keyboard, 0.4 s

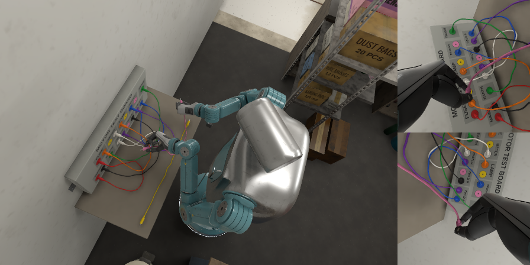R 73 1174 678, -17 61 77, -98 0 -21, 1, tips 15 34 124, 16 57 127, 7 45 66. L -75 1121 410, -74 61 -29, 37 1 -93, 1, tips 15 -36 124, 16 -59 125, 6 -45 65. Base. Camera 1346, 12 91 40, 99 -14 0

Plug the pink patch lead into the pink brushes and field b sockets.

R> a38 r34 s16 q17 x1 L> a12 f7 w91 e15 x1 thumb 0 -5 -2 index 0 5 -2 middle 0 0 -2
